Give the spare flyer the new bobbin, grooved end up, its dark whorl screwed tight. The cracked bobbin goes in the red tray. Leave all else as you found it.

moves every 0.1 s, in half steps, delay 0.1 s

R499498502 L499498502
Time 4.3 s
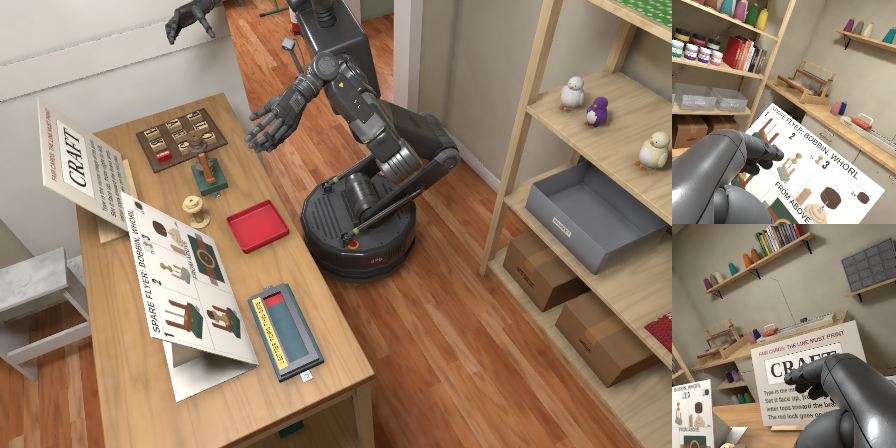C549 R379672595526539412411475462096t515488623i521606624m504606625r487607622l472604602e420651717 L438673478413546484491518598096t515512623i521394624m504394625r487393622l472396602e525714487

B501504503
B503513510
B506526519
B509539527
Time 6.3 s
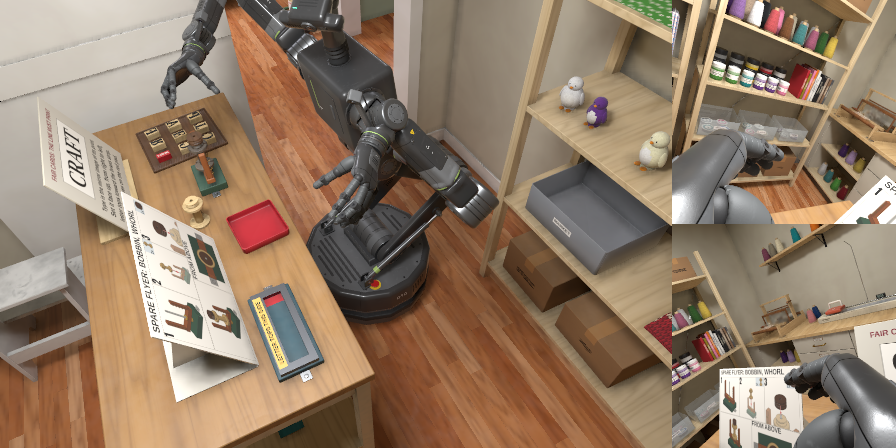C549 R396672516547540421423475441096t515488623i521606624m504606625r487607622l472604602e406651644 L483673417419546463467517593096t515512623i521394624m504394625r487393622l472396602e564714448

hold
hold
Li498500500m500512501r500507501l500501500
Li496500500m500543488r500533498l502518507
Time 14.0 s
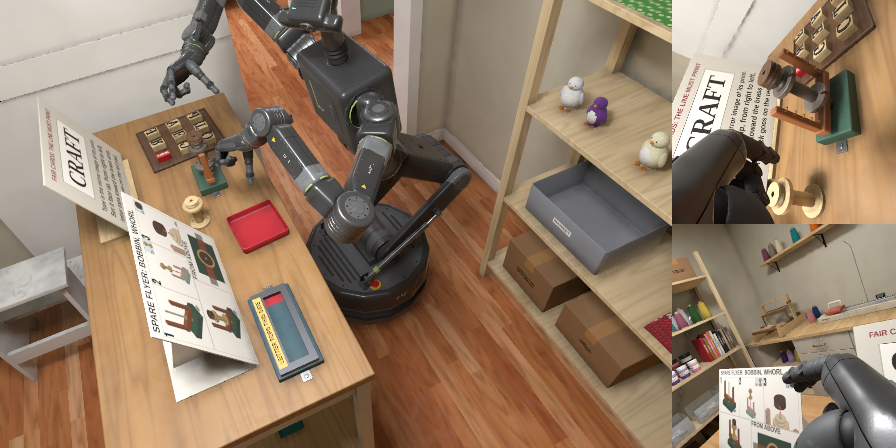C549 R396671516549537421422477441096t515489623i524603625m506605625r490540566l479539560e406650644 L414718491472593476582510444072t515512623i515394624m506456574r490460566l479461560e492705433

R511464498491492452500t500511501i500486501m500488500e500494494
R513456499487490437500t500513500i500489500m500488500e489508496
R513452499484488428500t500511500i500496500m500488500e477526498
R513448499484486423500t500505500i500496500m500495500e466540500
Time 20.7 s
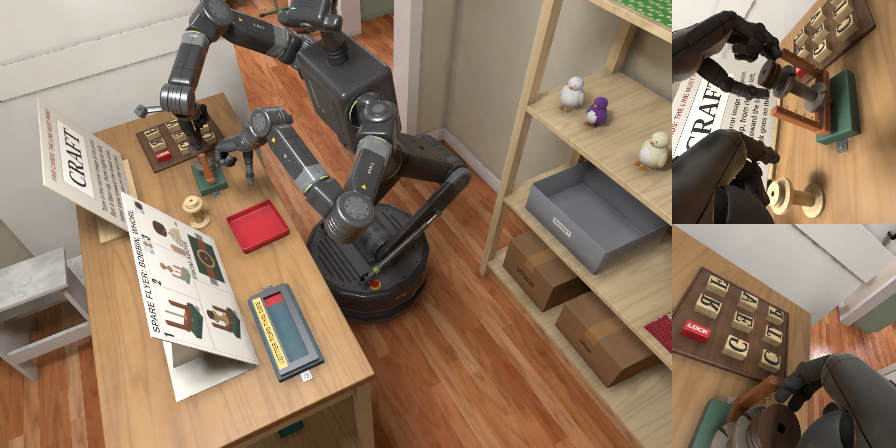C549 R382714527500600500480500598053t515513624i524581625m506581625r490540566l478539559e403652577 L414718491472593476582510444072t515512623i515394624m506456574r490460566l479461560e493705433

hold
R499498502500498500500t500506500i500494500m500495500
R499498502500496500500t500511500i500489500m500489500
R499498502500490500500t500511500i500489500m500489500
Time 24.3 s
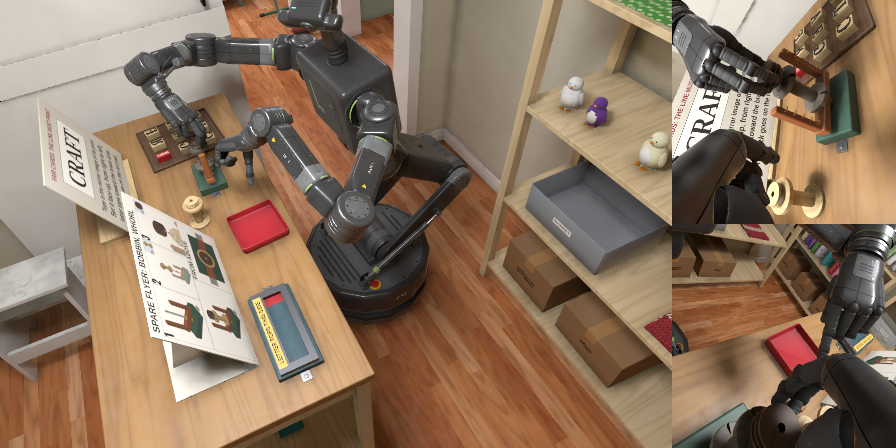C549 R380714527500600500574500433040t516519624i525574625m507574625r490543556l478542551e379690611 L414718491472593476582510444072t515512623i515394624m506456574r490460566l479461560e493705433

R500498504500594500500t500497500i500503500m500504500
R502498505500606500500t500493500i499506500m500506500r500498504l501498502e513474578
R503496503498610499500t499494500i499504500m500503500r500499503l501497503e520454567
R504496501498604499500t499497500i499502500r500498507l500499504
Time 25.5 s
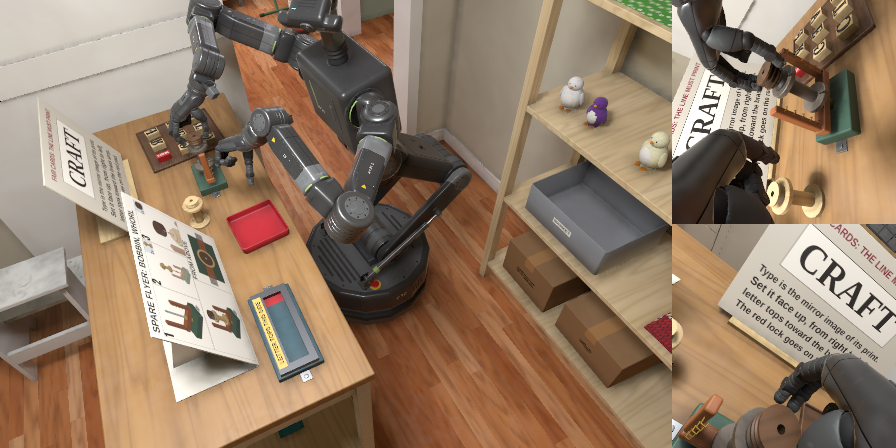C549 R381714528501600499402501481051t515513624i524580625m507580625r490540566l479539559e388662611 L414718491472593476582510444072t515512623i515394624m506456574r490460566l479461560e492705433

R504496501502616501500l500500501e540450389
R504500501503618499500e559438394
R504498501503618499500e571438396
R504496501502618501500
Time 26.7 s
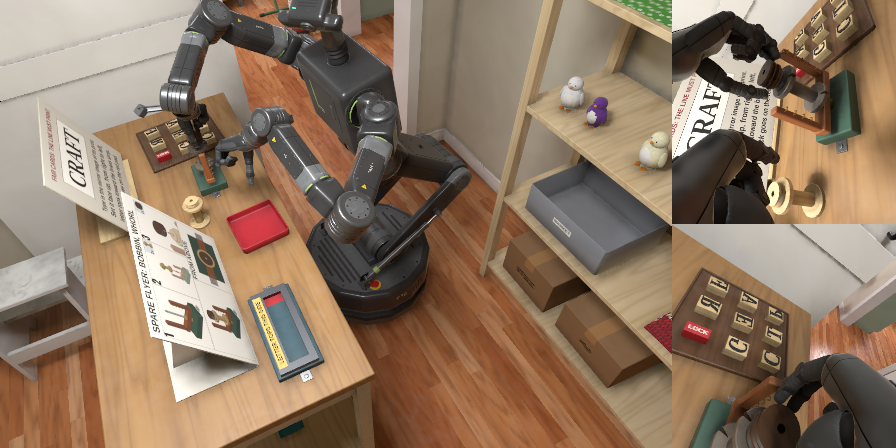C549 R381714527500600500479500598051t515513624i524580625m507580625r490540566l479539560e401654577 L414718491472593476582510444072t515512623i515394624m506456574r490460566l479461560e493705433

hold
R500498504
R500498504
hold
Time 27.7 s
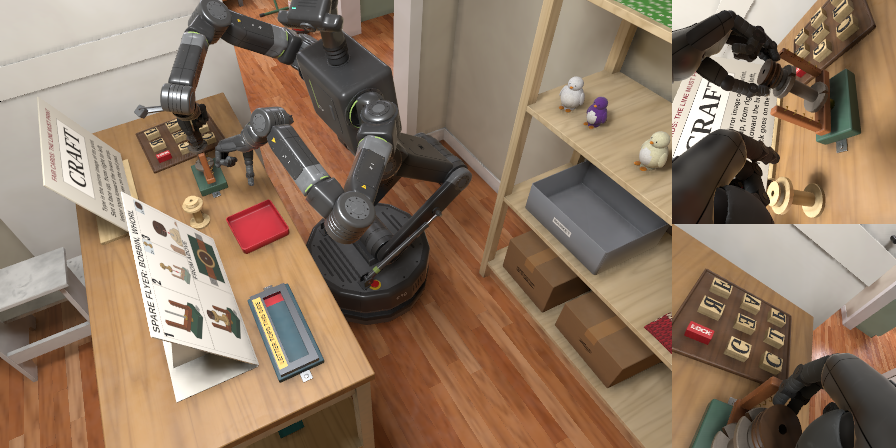C549 R381714527500600500475500597041t515518625i524575625m507574625r490540566l479539560e401653578 L414718491472593476582510444072t515512623i515394624m506456574r490460566l479461560e493705433

R500498504498456499500t500501500i500499500m500501500
R500498504500428500500t501515497i499493499m499494498r500500499l500500499e499480538
R501498503500402500500t502530491i498487496m499487495r500500497l501500497
R500496504500388500500i498487496m499486495e488480577
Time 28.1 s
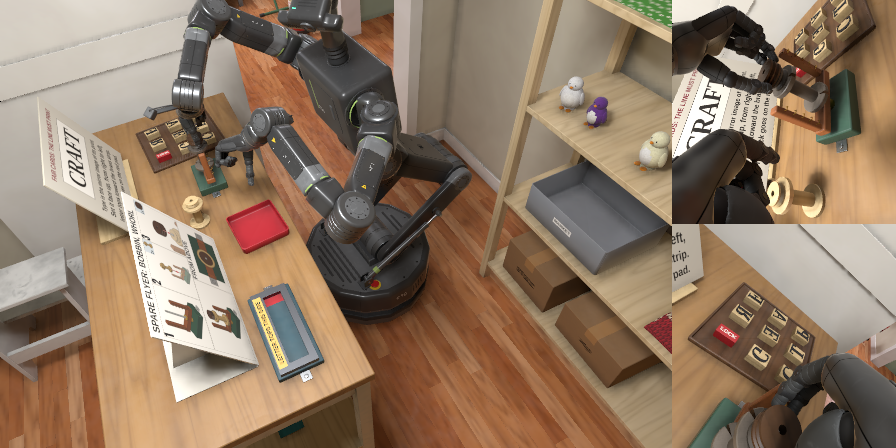C549 R381714527500600500439500579037t516520624i524572626m506572625r490540566l479539559e400650586 L414718491472593476582510444072t515512623i515394624m506456574r490460566l479461560e493705433

R500496506497386501500t501529491i498486496m500486495r500500497l501501497
R500496506499384502500t501532490i498484496m500484495r500500497l501500498
R498496506500384500500r500500497l500500498e469520604
R499496504500384500500t500529491i499485497m500486496r500500497l500500498
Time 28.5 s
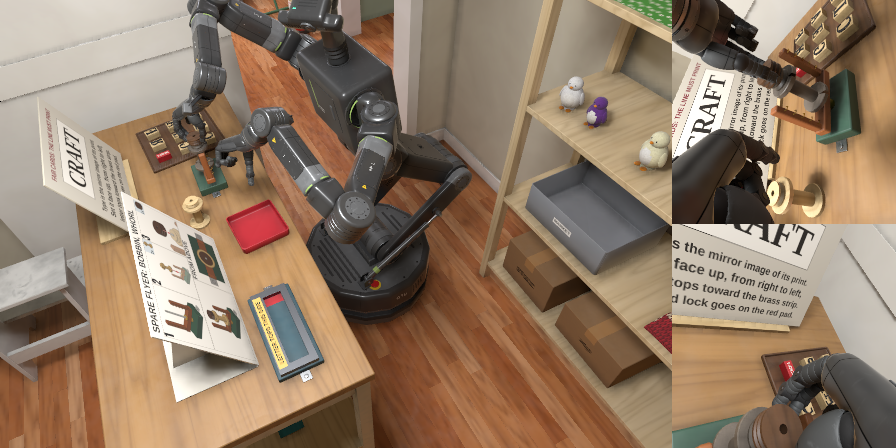C549 R381714527500600500401500511035t517521624i524571625m506572625r490540562l479539555e395651605 L414718491472593476582510444072t515512623i515394624m506456574r490460566l479461560e493705433

R499496504498386499500t499526492i499487497m500488496r500500497l500500498
R499496504498388499500t499522494i499489498m500490497l500501498e471558598
R499496504497390501500t498517496i498492498m500492498r500501497l500501498
R499496504497394501500t498515497i499493499
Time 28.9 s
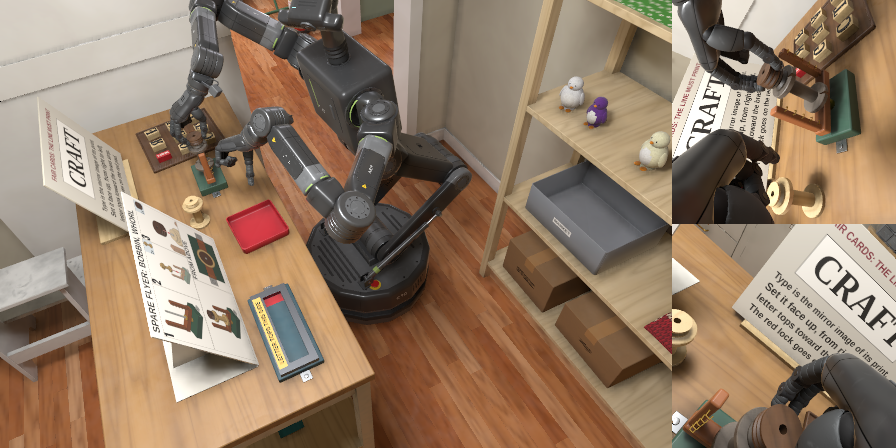C549 R381714527501600501423501436036t516521624i525571625m506572625r490540559l479540553e390661624 L414718491472593476582510444072t515512623i515394624m506456574r490460566l479461560e493705433

R499496504498400499500t498513497m500493498l500501499
R497496501498404499500t498512497i499493499r499501499l500501499e470582518
R497496501498402499500t498513497e462602492 Le500498500
R497498503499398497500t498517496i498492498m500491497r499502499e464596469
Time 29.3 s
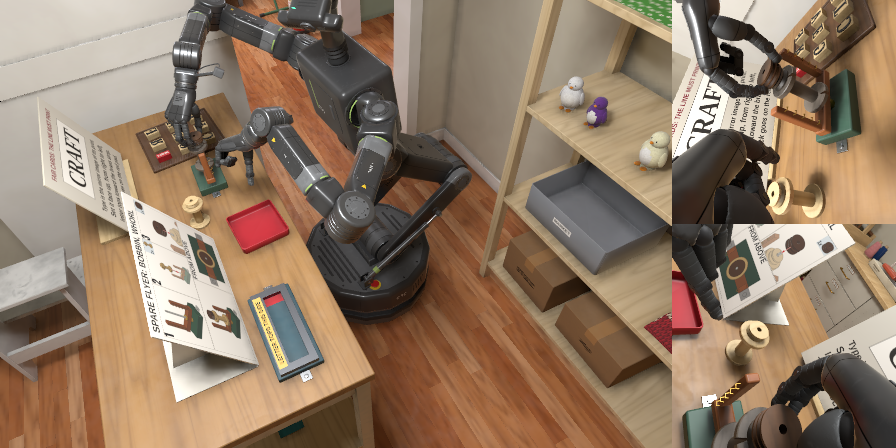C549 R381714527499600500484500401037t516520624i524572626m507572625r490541556l478541551e384678628 L414718491472593476582510444072t515512623i515394624m506456574r490460566l479461560e493705433

R497498503501394498500t498519496i499490498m500490497
R497496501500388500500t498521495m499489497
R497496501501386498500t498521495i498488498m499488497
R500496500499398497500t498520495i498489497e493514410
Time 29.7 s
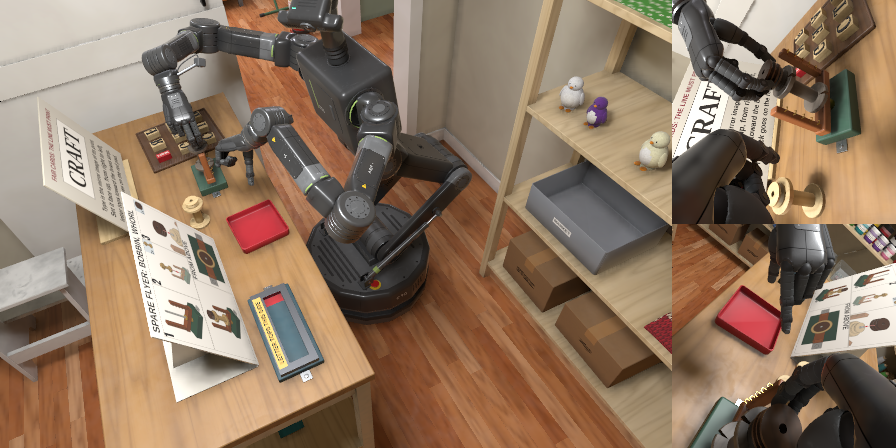C549 R381714527499600500557501418036t516522624i525572626m506573625r490543556l478542551e379689615 L414718491472593476582510444072t515512623i515394624m506456574r490460566l479461560e493705433

R500498500499438497500t498518495m500488496
Rt498517496i499490498m500489497
Rm500490497
Rt498518496
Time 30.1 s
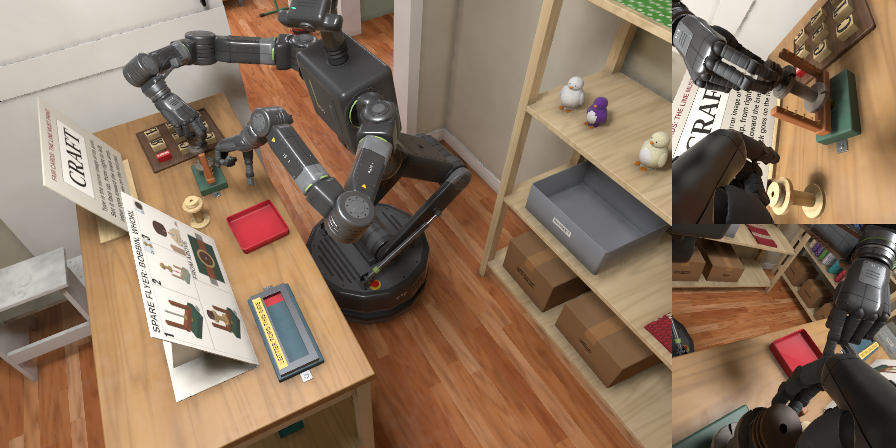C549 R381714527500600499583499444036t516521624i524572625m506573625r490543556l478542551e379689608 L414718491472593476582510444072t515512623i515394624m506456574r490460566l479461560e493705433

Rt498516496i498491498
R500496500502502501500t499507499i499496499m500496499
R500496500502506501500t500499500i500501500m499500500
R499498502500520500500t500499500m500501500
R499498502500538500500t500499500i500502500m500502500
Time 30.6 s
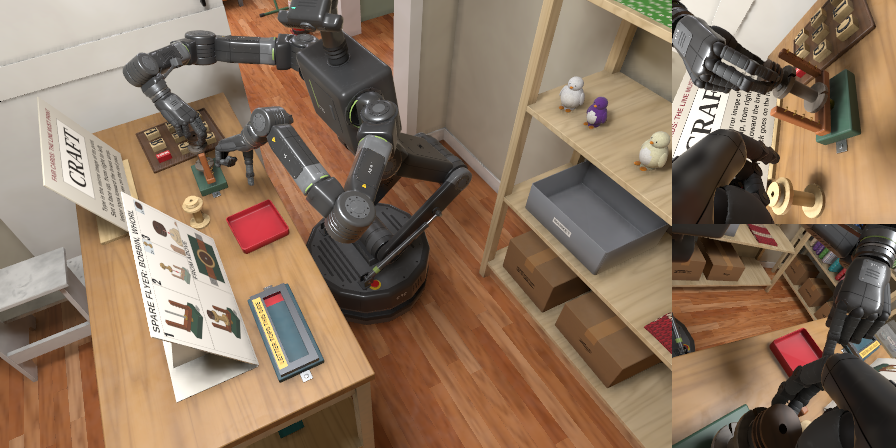C549 R381714527500600500581500441039t516520624i525573626m506574626r490543556l478542551e379689609 L414718491472593476582510444072t515512623i515394624m506456574r490460566l479461560e493705433

R499498502500566500500t500498500i500502500m500502500
R499498502500594500500t500496500i500503500m500504500e510478576
R500496504498606499500t500495500i499505500m500505500r500498504l500499504
R503496503498606499500r500499504l500499503e519458563
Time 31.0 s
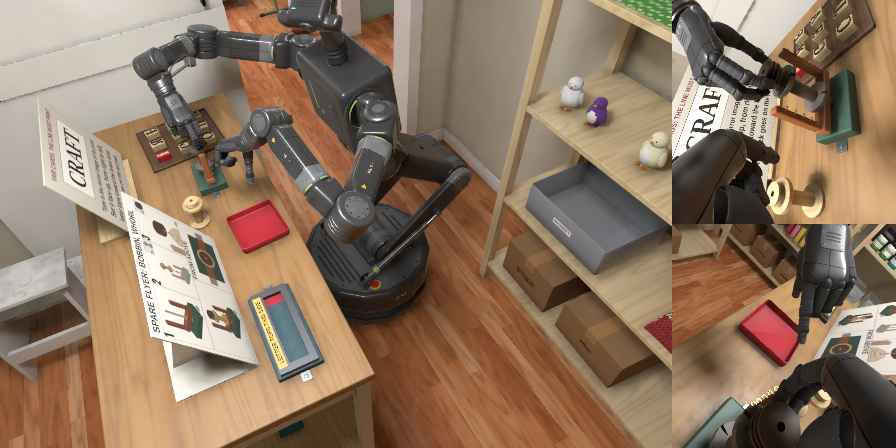C549 R380714527499600501541501409045t516517624i525577626m506577626r490543556l478542551e381685623 L414718491472593476582510444072t515512623i515394624m506456574r490460566l479461560e493705433

R504498501498602499500i499502500r500498507l501498506
R504498501500600500500l500500503e519448522
R504498501500600500500r500501503l500500503
R504496501500604500500m500499500r500500502l500500502e517438479
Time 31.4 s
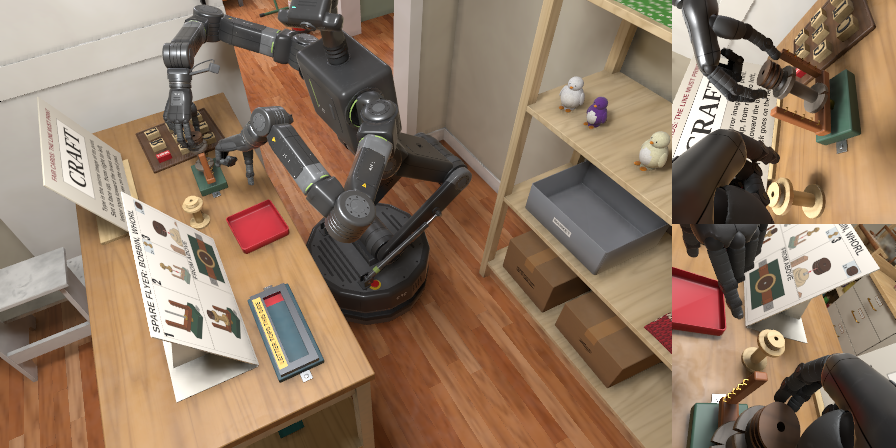C549 R380714528500600501471501404051t516514624i524580626m506580626r490540563l478540557e385675628 L414718491472593476582510444072t515512623i515394624m506456574r490460566l479461560e493705433

R502496501498606499500r500500502
R504496501500610500500t499500500
R504500501500616500500l501500501e519440411
R503498499502618501500r500499501e528434397
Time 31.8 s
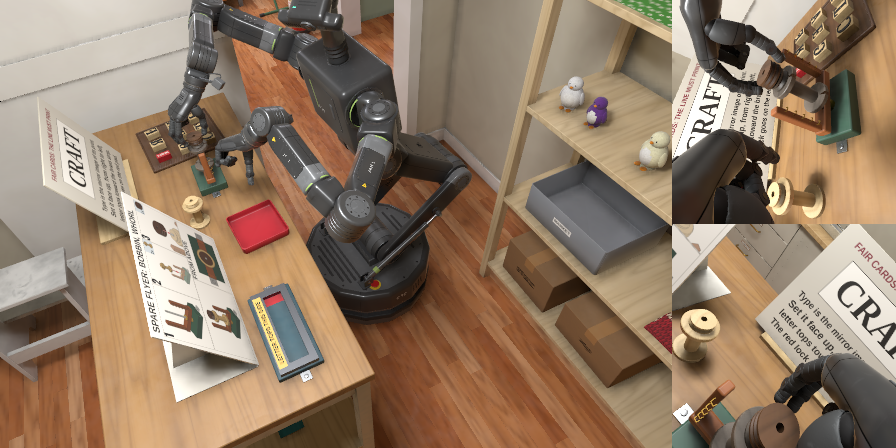C549 R381714528501600500413500450050t515514624i524580626m506579626r490541565l478540559e388663616 L414718491472593476582510444072t515512623i515394624m506456574r490460566l479461560e493705433

R502498501502618501500e535442391
R504496501502618501500l500499501e535458391
R504498501503616499500e546458395
R504498501503618499500e556458397
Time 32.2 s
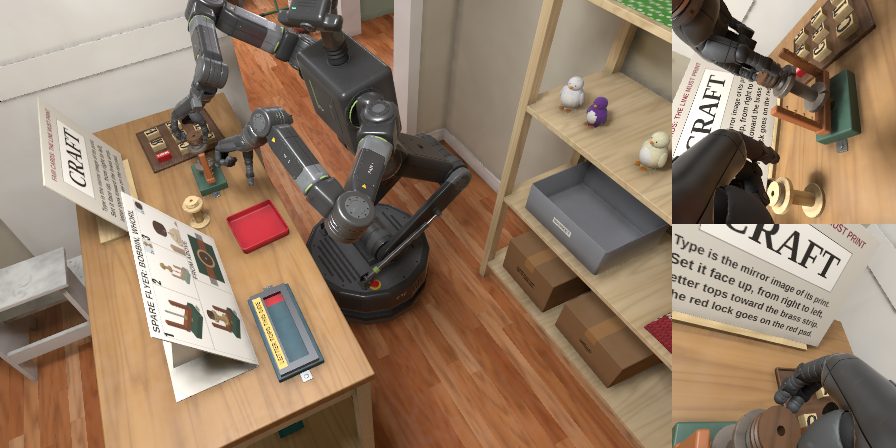C549 R381714528500600499405500530050t515514624i524580626m506579626r490540566l479539560e395653596 L414718491472593476582510444072t515512623i515394624m506456574r490460566l479461560e493705433

R504496501501618498500e546480406
R504498501500616500500
R502500501501610498500e520516431
R501498503503574499500
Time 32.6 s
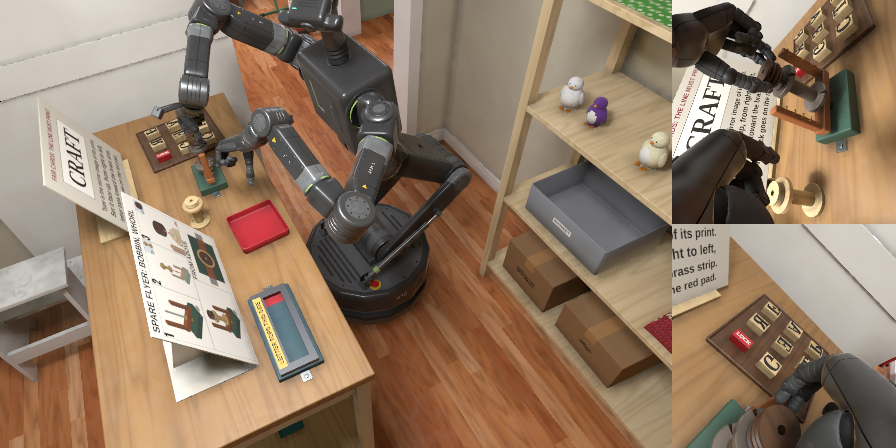C549 R381714527500600500458500591050t515514624i524580626m506579626r490540566l478539560e402652579 L414718491472593476582510444072t515512623i515394624m506456574r490460566l479461560e493705433

R501496503500530500500
R503498503e505498493
hold
hold
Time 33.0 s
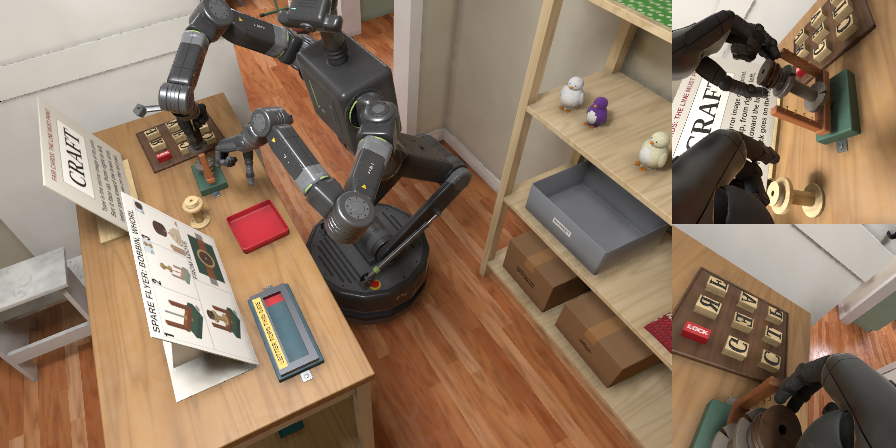C549 R381714527500600500480500598050t515514624i524580626m506579626r490540566l478539560e403651577 L414718491472593476582510444072t515512623i515394624m506456574r490460566l479461560e493705433

hold
R499500502500498500500t500505500i500495500m500494500
R501498503500496500500
R501498503500490500500t500505500i500494500m500494500
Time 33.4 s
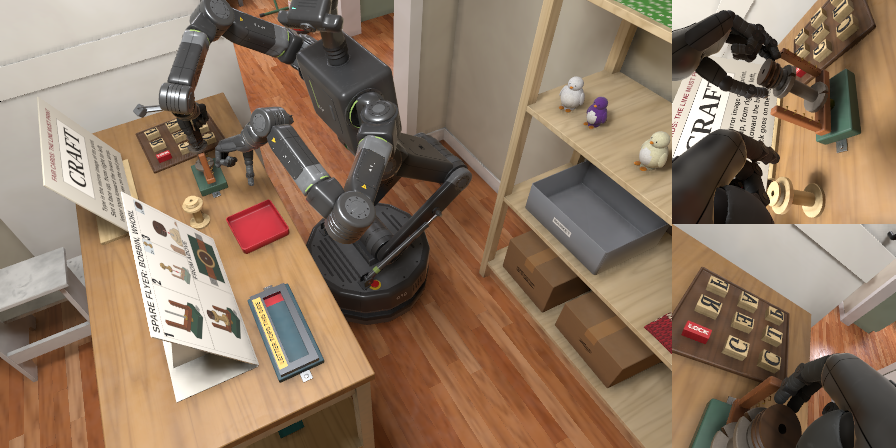C549 R381714527500600500479500598045t515516624i524577626m506576626r490540566l478539560e403651576 L414718491472593476582510444072t515512623i515394624m506456574r490460566l479461560e493705433

R500498504500484500500t500504500i500494500m500496500
R500498504500472500500t500504500m500499500
R501498503499456502500t500506499i500496499m500496499l501500499
R501498503497428501500t502522494i499489497m500489496r500501498l501501498
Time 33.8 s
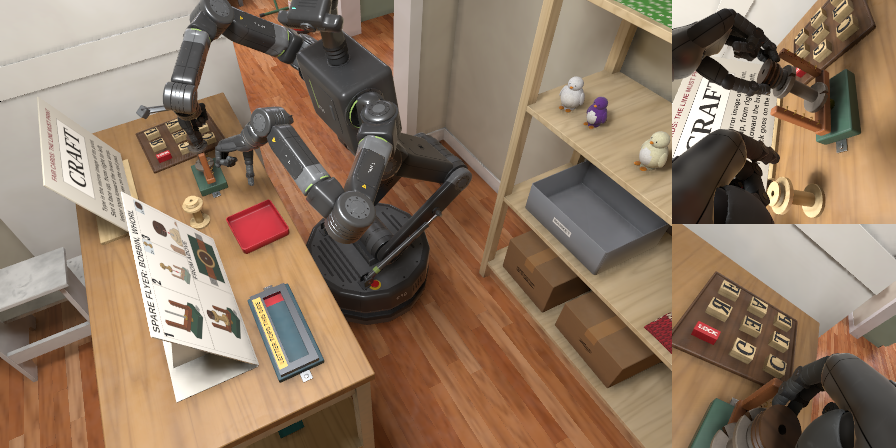C549 R381714527500600500464500593039t515519625i524573626m506573626r490540566l478539560e403650579 L414718491472593476582510444072t515512623i515394624m506456574r490460566l479461560e493705433

R500498504498402499500t502526493i499487496m499487495r500500497l501500497e492478561
R499496504500388500500t502524494r500500497l501500497
R499496504500386500500t502527493i498485497m500486496r500500497l501500497
R499496504500386500500t502529492r500500497e474504597
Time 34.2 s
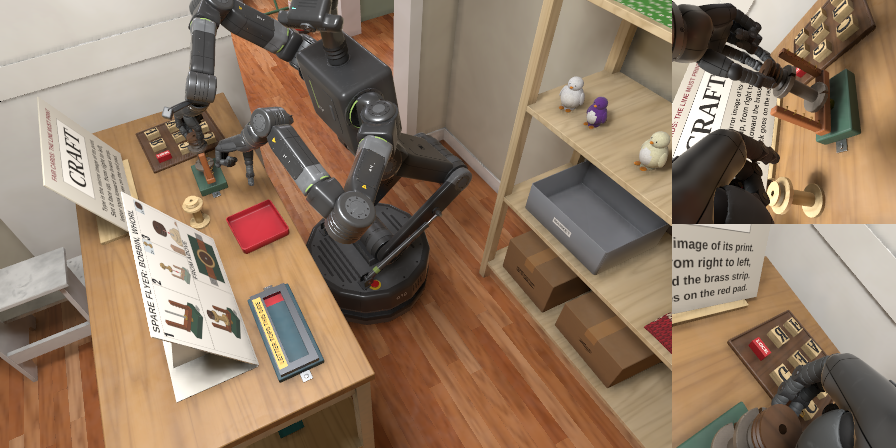C549 R381714527500600500413500549035t515521624i524572625m505571625r490540563l479539557e400647594 L414718491472593476582510444072t515512623i515394624m506456574r490460566l479461560e493705433

R499496504500386500500t502528492r500500497l500500498
R501496503497386501500t501525493i498488497m500488496r500500497l500500498e466534607
R499498502498386499500t501520495i498490498m500490497l500500498
R499498502498388499500t500516496i498492498m500492497r500501497l500501498e467560599
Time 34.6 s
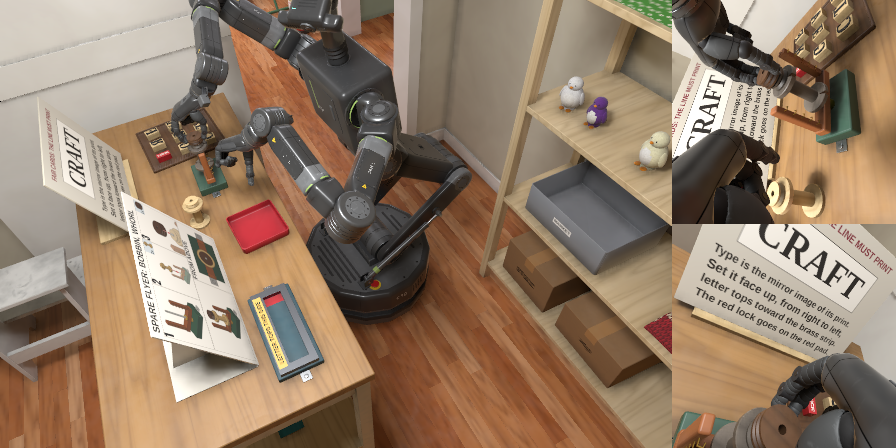C549 R381714527500600500404500470035t515521624i524572626m506571626r490540560l479539554e394653615 L414718491472593476582510444072t515512623i515394624m506456574r490460566l479461560e493705433

R499496504498390499500t500513498i499493499m500494498l500501498
R501496503498396499500t500512498i499494499
R499496502498402499500t500513498i499492499m500493498r500501499l500501499
R499498502498404499500e463592514
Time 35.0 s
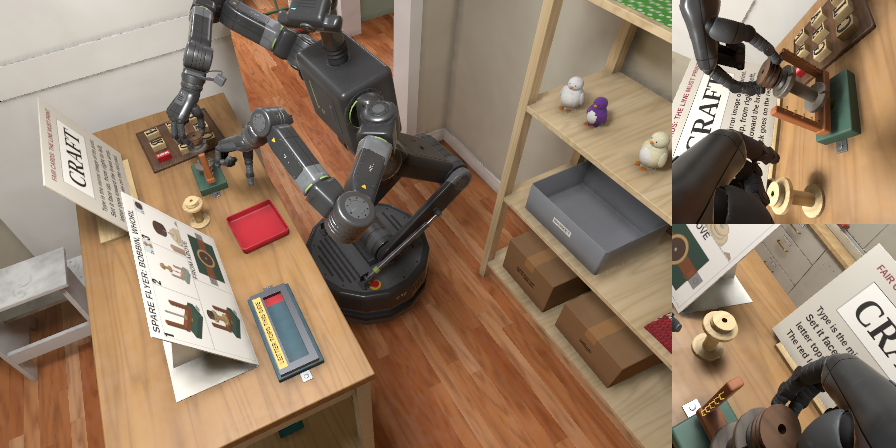C549 R381714527500600500452500412036t516520624i524572626m506572626r490540557l479540552e388667629 L414718491472593476582510444072t515512623i515394624m506456574r490460566l479461560e493705433

R500498500499404497500t499513497r500501499l500501499e457610490 Le500502500
R499498502501400498500t499512497i499493498m500493498r500501499e460608466
R499498502501392498500t499511498m500494498r499502499
R499498502501388498500
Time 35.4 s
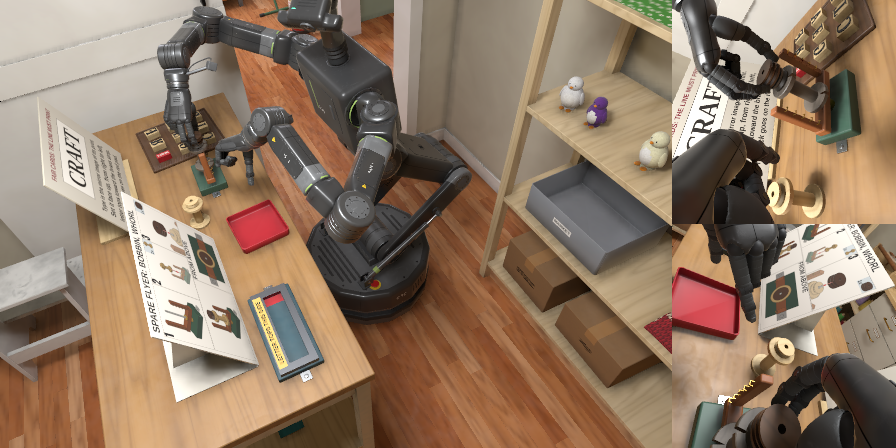C549 R381714527499600500519500402036t516521624i525573626m506572626r490542556l478542551e381686623 L414718491472593476582510444072t515512623i515394624m506456574r490460566l479461560e493705433

R500498500501384498500t499514497i498490498m500491497
R502496501501398498500t499519496i498488498m500489497
R502496501501438498500t499520495i498487497m500489496e499504440
hold
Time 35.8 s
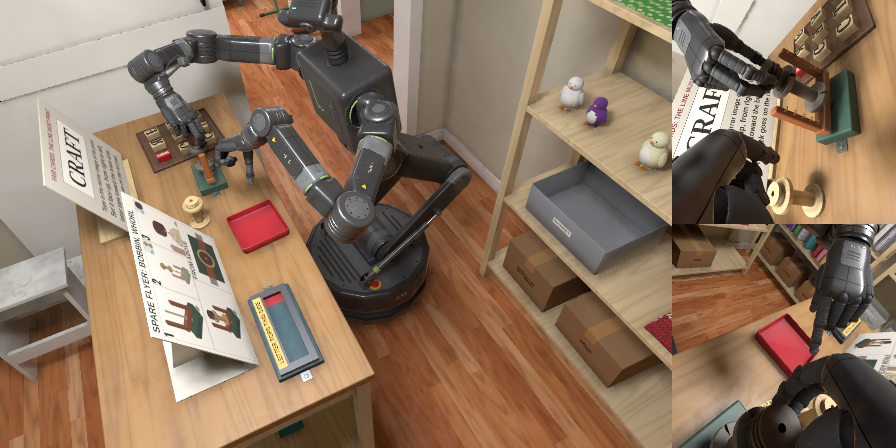C549 R381714527500600500580500440036t516521624i524573626m506571626r490543556l478542551e379690608 L414718491472593476582510444072t515512623i515394624m506456574r490460566l479461560e493705433

Rt499518496i498489498m500490497
Rt499517496
Rt499515496i498490498m501491497
R499498502500502500500t500507499i499496499m500496499
R499498502500506500500t500499500i500500499m499500500
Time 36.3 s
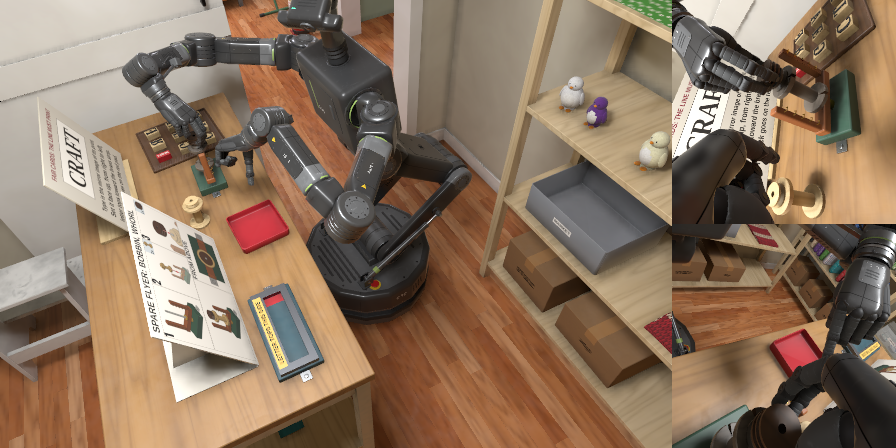C549 R381714527500600500583500444036t516521624i524573626m506572626r490543556l478542551e379690607 L414718491472593476582510444072t515512623i515394624m506456574r490460566l479461560e493705433

R499496502500520500500i500501500m500501500
R499498502500538500500t500499500i500501500m500501500
R501498503500566500500t500498500i500502500m500502500e503488559
R500498504500594500500t500496500i500503500m500504500
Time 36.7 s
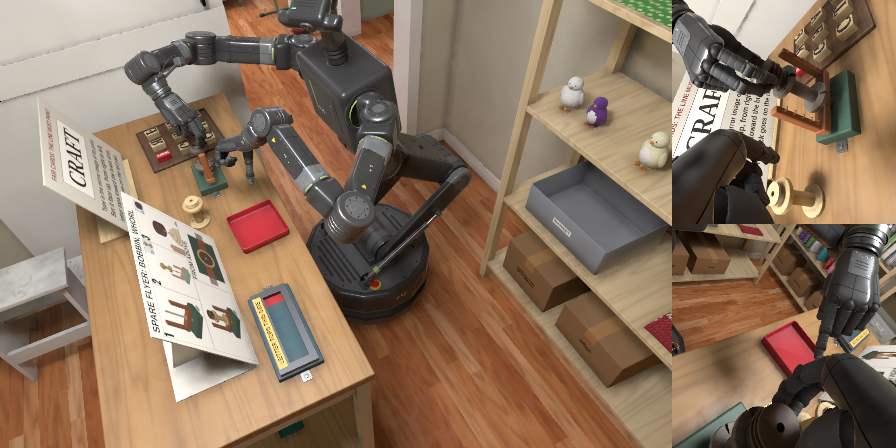C549 R380714527500600500570500429040t515519624i525575626m506573626r490543556l478542551e379689614 L414718491472593476582510444072t515512623i515394624m506456574r490460566l479461560e493705433

R502496505500608500500t500494500i500505500m500506500r500498504l500499504
R503496503498610499500t500496500r500499504l500499503e520458567
R504498501498604499500i499502500r500498507l501498506
R504498501498602499500l501500503e520444520
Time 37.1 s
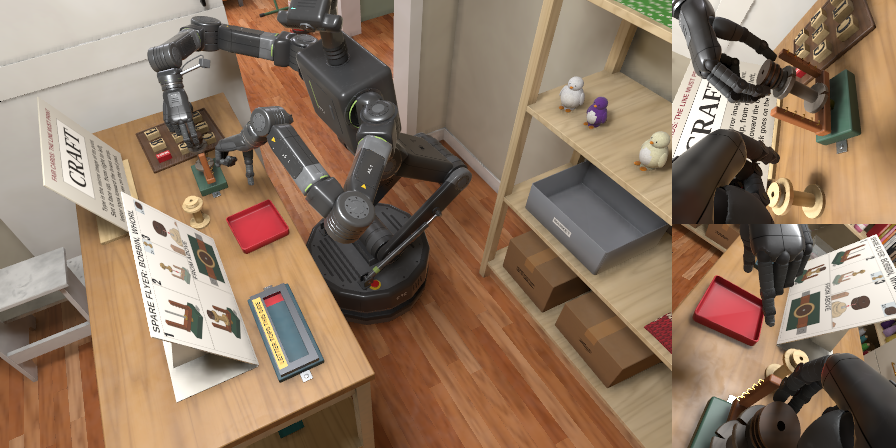C549 R380714528500600500504500400050t515514624i525580626m506579626r490541560l478541554e383681628 L414718491472593476582510444072t515512623i515394624m506456574r490460566l479461560e493705433

R504500501500602500500m501500499r500500503l500500503
R502496501500602500500r500500502l500500502
R503496499500606500500r500500502e512442451
R504498500500612500500
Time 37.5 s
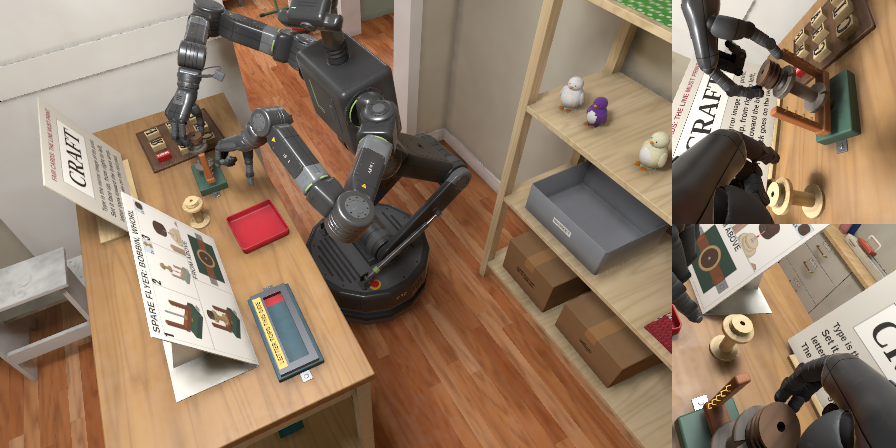C549 R380714528500600500437500422051t515514624i524580626m507579625r490541564l478540558e386670624 L414718491472593476582510444072t515512623i515394624m506456574r490460566l479461560e493705433

R504498501500614500500r500500501l501500501e518440413
R504498501502616501500e529434400
R504496501502618501500r500500501
R504498501502618501500l500499501e541450391
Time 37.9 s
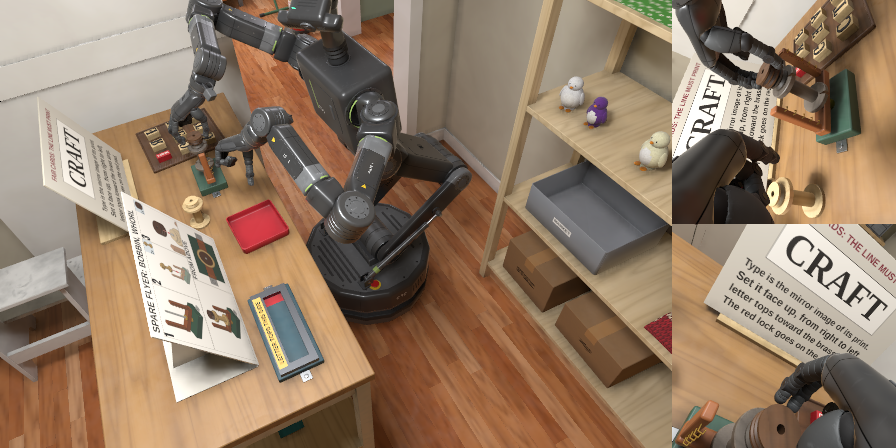C549 R381714528500600499400500492051t515514624i524580626m507579625r490541566l479540559e390658605 L414718491472593476582510444072t515512623i515394624m506456574r490460566l479461560e492705433

R504498501503616499500e557444395
R504496501503616499500e555458399
R504496501500616500500
R502498501500616500500e528506419
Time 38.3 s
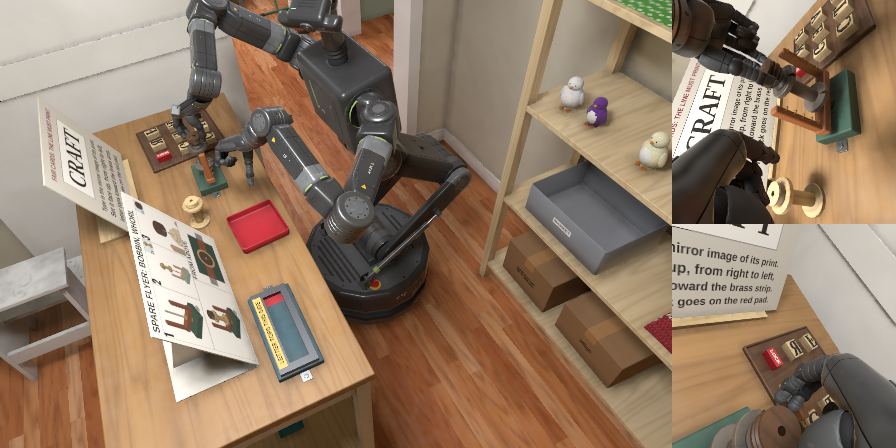C549 R381714527500600500426500568051t515514624i524580626m507579625r490540566l478539560e399651586 L414718491472593476582510444072t515512623i515394624m506456574r490460566l479461560e493705433

R501500503501608498500e524510432
R502496501500570500500
hold
R502498505500504500500
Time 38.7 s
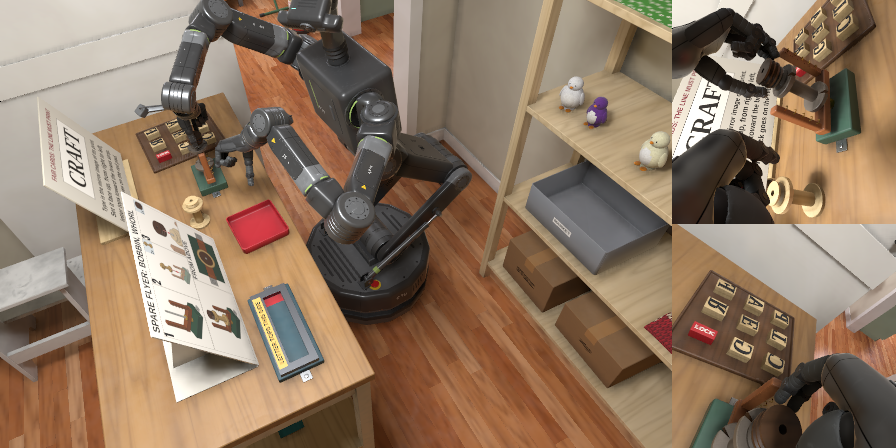C549 R381714527500600500479500598051t515514624i524580626m507579625r490540566l478539560e402652577 L414718491472593476582510444072t515512623i515394624m506456574r490460566l479461560e493705433

hold
hold
hold
R499498502500498500500t500503500i500497500m500498500
R499498502500496500500t500505500i500495500m500495500
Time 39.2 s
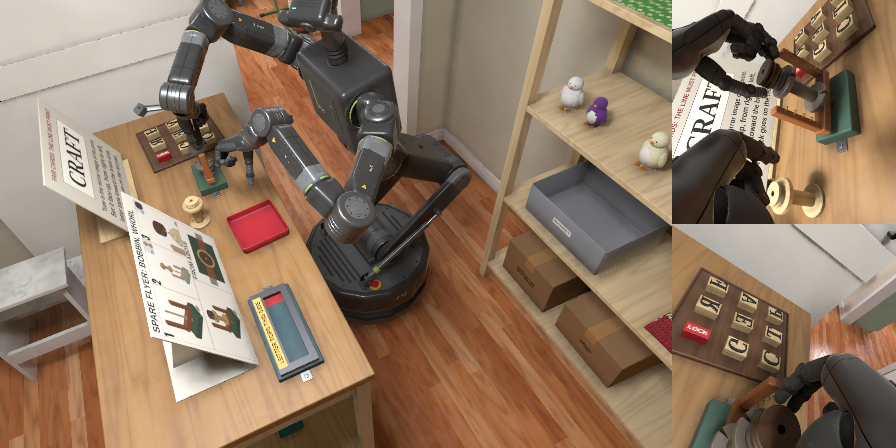C549 R381714527500600500480500598051t515514624i524580626m507579625r490540566l478539560e402652577 L414718491472593476582510444072t515512623i515394624m506456574r490460566l479461560e493705433

R501498503500490500500i500495500
R501498503500484500500t500505500i500495500m500495500
R501498503500472500500t500504500i500495500m500495500
R501498503500456500500t500504500
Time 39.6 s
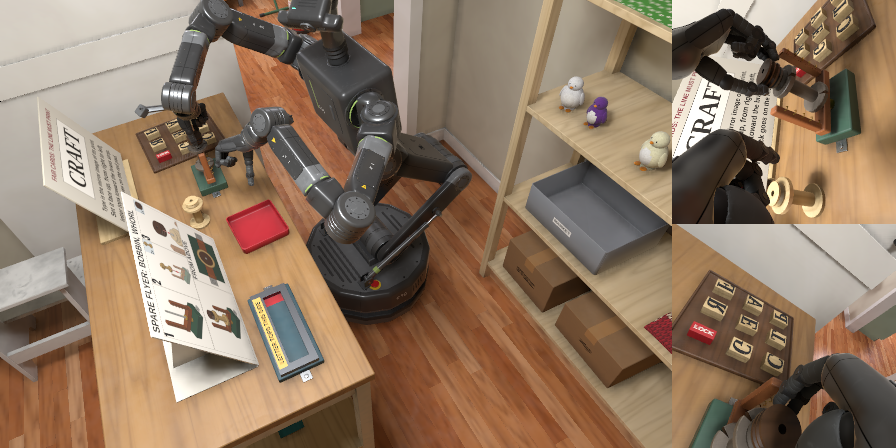C549 R381714527500600500471500596040t516519625i524574626m507574625r490540566l478539560e402652578 L414718491472593476582510444072t515512623i515394624m506456574r490460566l479461560e493705433

R500498504498428499500t500514497i499492498m499494498r500500499l501501499e498480540
R499498504498402499500t502529491i498485496m499488495r500500497l501500497
R501498503500388500500t503538486i498481494m499484493l501500497
R499496504499386502500t503535488i499482495m500485495r500500497l501500497e480492587
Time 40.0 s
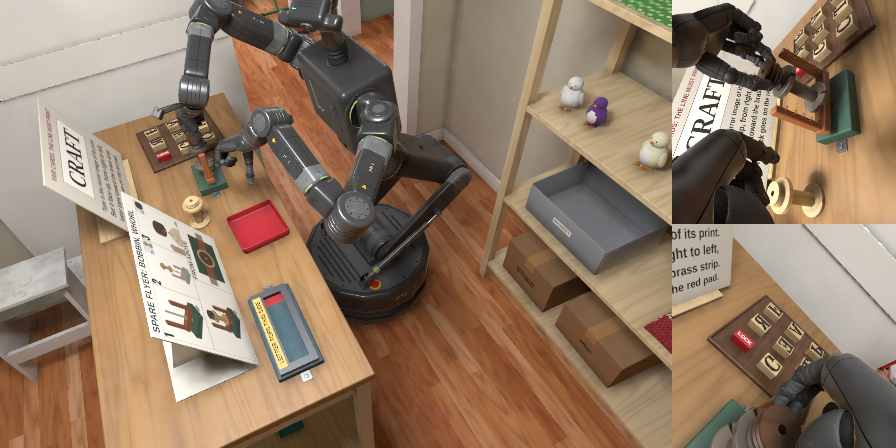C549 R381714527501600500424501565036t515521624i523572625m506571624r490540564l479539558e400648590 L414718491472593476582510444072t515512623i515394624m506456574r490460566l479461560e493705433

R499496504497388501500i499481495m500484495r500500497l501500497
R499496504498388499500t503532490i498482496m500486496
R499498502500386500500t502527492i498485497m500488497r500500497l500500498e466536607
R499498502500386500500t502522494i498488497m500491497l500500498
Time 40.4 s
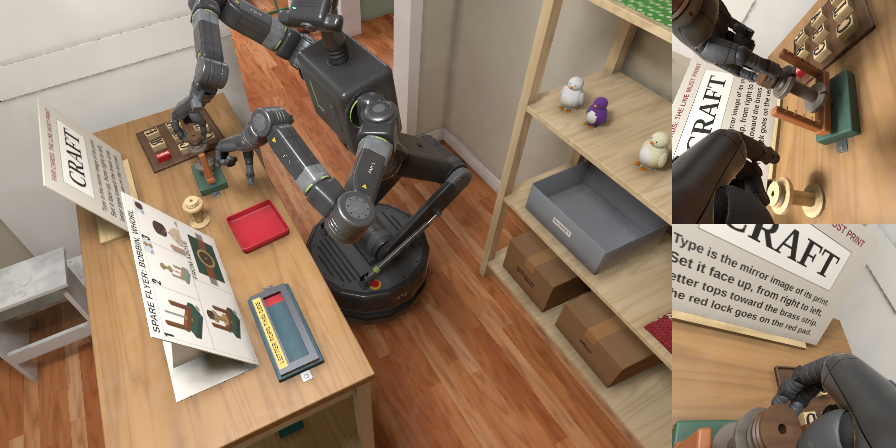C549 R381714527501600500400501490035t515521624i524572625m506571625r490540561l479539555e395652610 L414718491472593476582510444072t515512623i515394624m506456574r490460566l479461560e493705433

R499498502500388500500t501516496i499491498m500494498r500501497l500500498e470556596
R499498502498390499500t501510498i499494499m500496499r500501497l500501498
R499498502498396499500t500509498m500497499
R499498502498402499500t500512498i499493499m500495499r500501498l500501499
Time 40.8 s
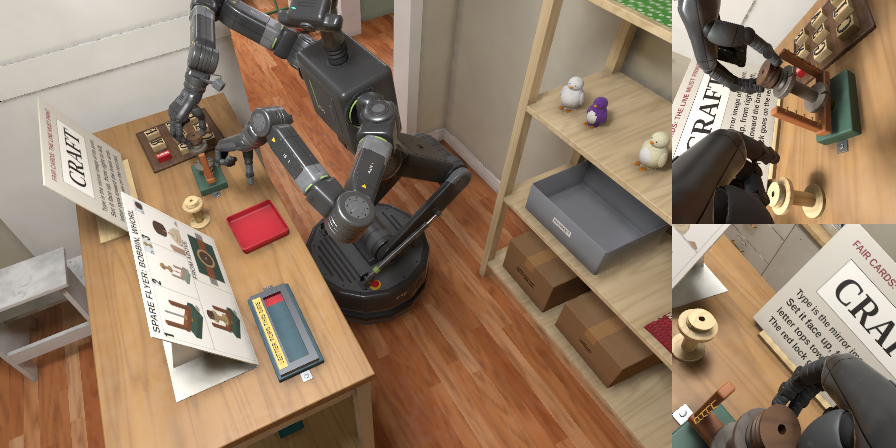C549 R381714527500600500437500422037t516520624i524573626m506572625r490541558l479540552e389664627 L414718491472593476582510444072t515512623i515394624m506456574r490460566l479461560e493705433

R500498500499404497500t500519496i499489498m500492498l500501499e468582516
R500498500501402498500t501524494i499486497m500490497r500502499e461600490 Le497502501
R499498502501398498500l500501500e463594467
R500498500501392498500m500490497l500501500
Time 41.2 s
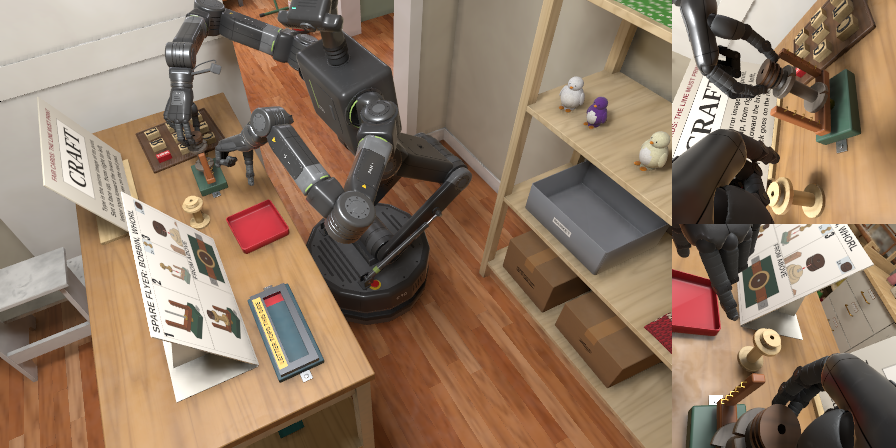C549 R380714527499600500501500400036t516521624i524572626m507571625r490542556l478541551e382682626 L414718491472593476582510444072t515512623i515394624m506456574r490460566l479461560e493705433

R500498500501388498500t500522495
R502498501501386498500t500521495i498487497
R502498501501398496500t499519495i498488497m499491497e493516410
R502498501501438496500t499517496i498489498m499492498
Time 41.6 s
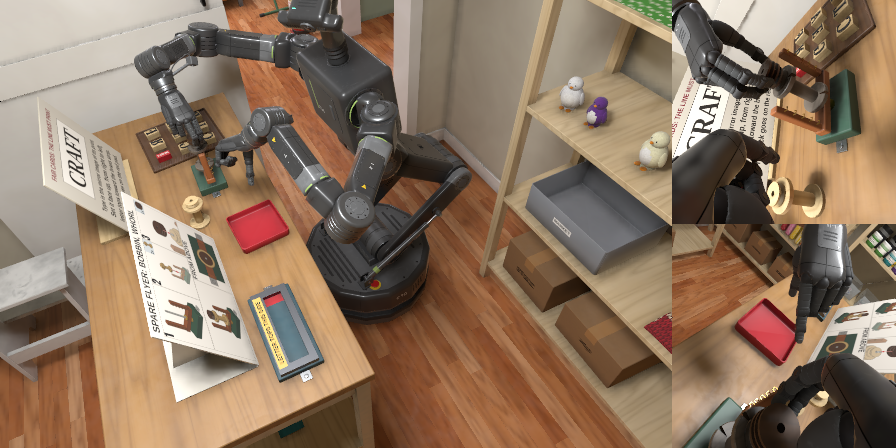C549 R380714527499600499571500429036t516521624i524573626m507571625r490543556l478542551e379688611 L414718491472593476582510444072t515512623i515394624m506456574r490460566l479461560e492705433

R501498503501476498500t499516497
Rm500493498
Rt499515497
Rt499513497i499490498m500493498
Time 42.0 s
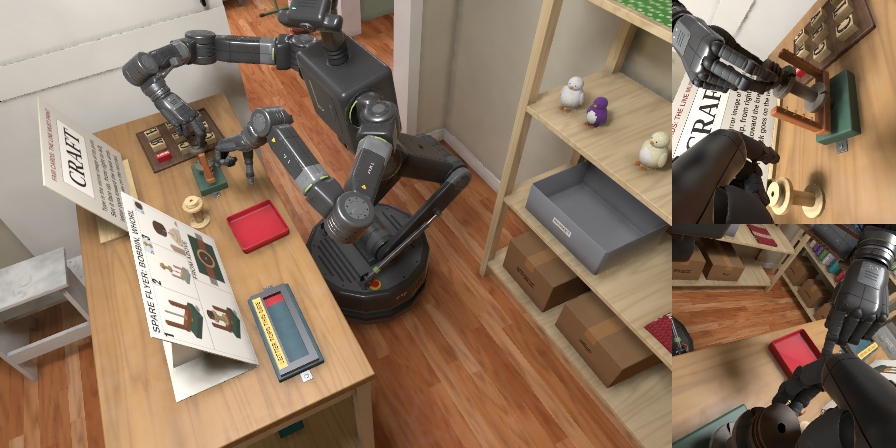C549 R381714527500600499583500444036t516521625i524573626m506572625r490543556l478542551e379689608 L414718491472593476582510444072t515512623i515394624m506456574r490460566l479461560e492705433

R502498501503502499500t500506499i499495499m500497499
R502498501503508499500t500499500i500501500m499500500
R501498503503520499500m500501500
R501498503501538498500t500499500i500502500m500502500
